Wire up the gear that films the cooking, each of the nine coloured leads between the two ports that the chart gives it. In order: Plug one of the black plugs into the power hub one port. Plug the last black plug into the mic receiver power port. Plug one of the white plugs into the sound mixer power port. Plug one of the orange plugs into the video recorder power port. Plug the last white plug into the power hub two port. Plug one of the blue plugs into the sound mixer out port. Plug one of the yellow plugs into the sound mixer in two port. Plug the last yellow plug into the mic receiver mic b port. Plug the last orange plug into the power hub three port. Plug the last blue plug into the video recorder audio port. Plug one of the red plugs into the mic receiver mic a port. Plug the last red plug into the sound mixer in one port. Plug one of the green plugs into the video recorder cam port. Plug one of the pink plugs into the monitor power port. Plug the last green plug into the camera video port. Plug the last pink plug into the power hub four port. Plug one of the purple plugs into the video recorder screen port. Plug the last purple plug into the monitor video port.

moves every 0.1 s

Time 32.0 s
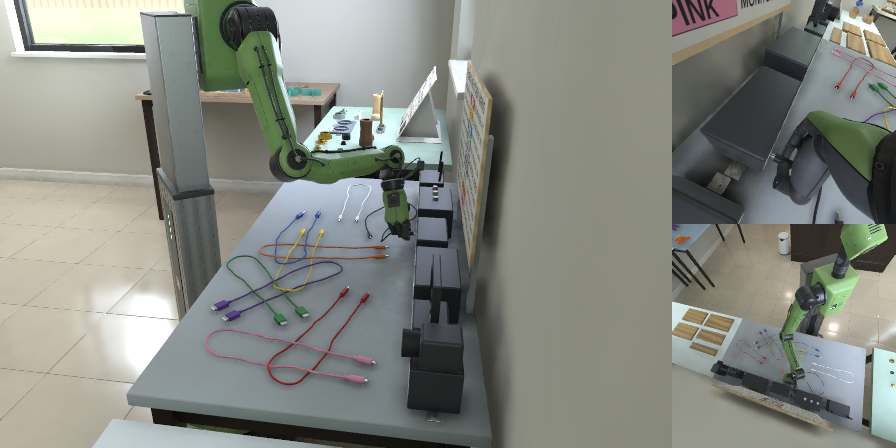C524 R551657583529593522485527405000t518535606i519555608m506546563r490543555e472599569

R505501500501499498500
hold
hold
R506499501
R507499501
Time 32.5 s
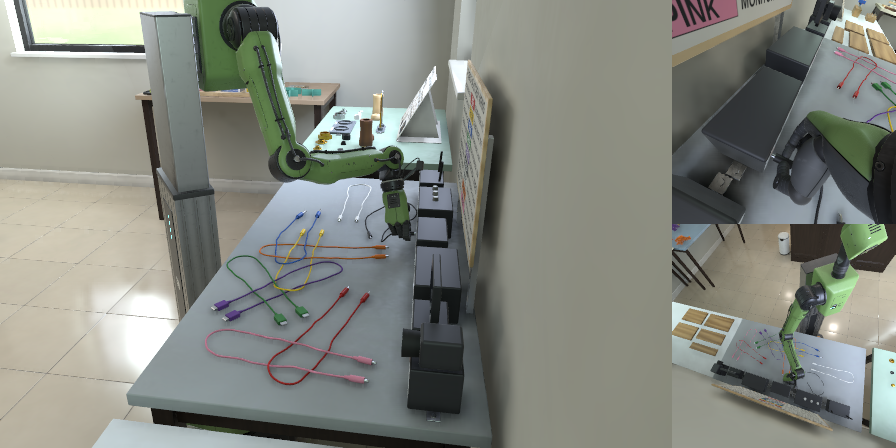C524 R551657583530593523486528405000t518535606i519555608m506546563r490543555e472598569

R509499501
R510499501
hold
hold
hold
